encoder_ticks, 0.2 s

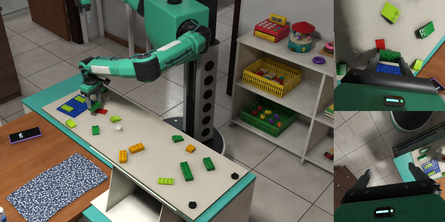R joints 110 77 -82 125 -69 109 -128, 404 -374 324, -1 0 -100, 0 100 0, 110. L joints 97 27 -110 99 93 -73 8, 571 88 82, 0 1 -100, 89 45 0, 57. Torso joints 564. Base. Camera 1081 1679 1224, -40 -70 -59, -86 51 -1
3302,2921,1111,3470,1259,3294,594,110,3150,2355,799,3180,3108,1217,2136,57,564,0,0,2048

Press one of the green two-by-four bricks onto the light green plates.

3301,2922,1111,3471,1259,3293,593,110,3135,2258,816,3075,3126,1210,2121,47,565,0,0,2048
